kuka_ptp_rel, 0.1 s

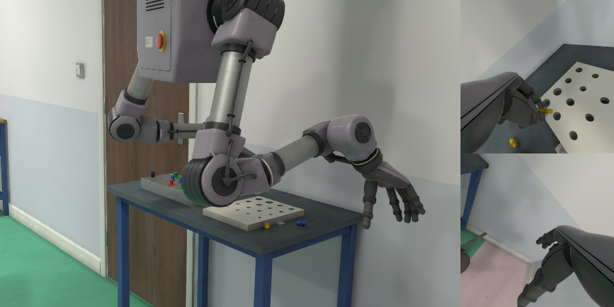R joints -25 12 134 0 -72 0, 335 -328 158, 1 -19 -98, 100 8 -1, 96, tips 15 -12 123, 26 105 124, 5 106 125, -16 106 122, -40 102 103. L joints -23 27 115 18 -52 15, 376 370 84, 2 -5 -100, -100 -2 -2, 0, tips 15 -36 125, 21 -55 126, 5 -45 63, -12 -43 55, -28 -40 51. Torso joints 614. Base. Camera -479 -1144 500, 45 87 -18, 89 -46 3

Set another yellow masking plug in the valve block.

R: PTP_REL {A1 -0.06, A2 0.11, A3 0.02, A4 0.03, A5 0.03, A6 0.08}
L: PTP_REL {A1 -2.33, A2 2.04, A3 -1.38, A4 -6.48, A5 2.07, A6 6.53}
L: GRIP(0.6)
